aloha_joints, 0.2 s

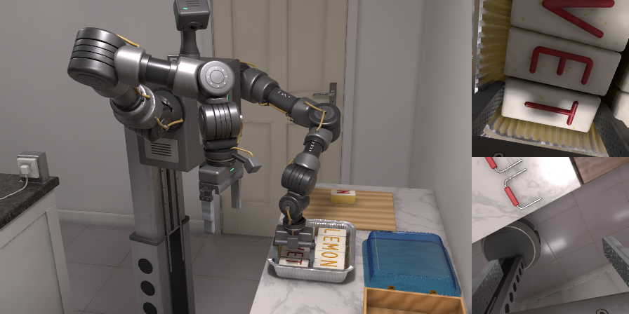R joints -21 128 20 114 -69 29 133, 412 -481 419, 0 0 -100, 0 -100 0, 110. L joints 77 -10 -119 84 -63 -10 109, 404 -36 41, 0 0 -100, 97 25 0, 96. Torso joints 911. Base. Camera 910 -1368 932, -43 83 -35, 89 45 -3
[1.336, -0.172, -2.072, 1.466, -1.093, -0.181, 1.902, 0.87, -0.358, 2.232, 0.345, 1.994, -1.208, 0.514, 2.326, 1.00, 0.911, 0.000, 0.000, 0.000]

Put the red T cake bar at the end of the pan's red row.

[1.362, -0.166, -2.050, 1.504, -1.118, -0.174, 1.928, 0.88, -0.356, 2.231, 0.345, 1.996, -1.208, 0.514, 2.327, 1.00, 0.912, 0.000, 0.000, 0.000]
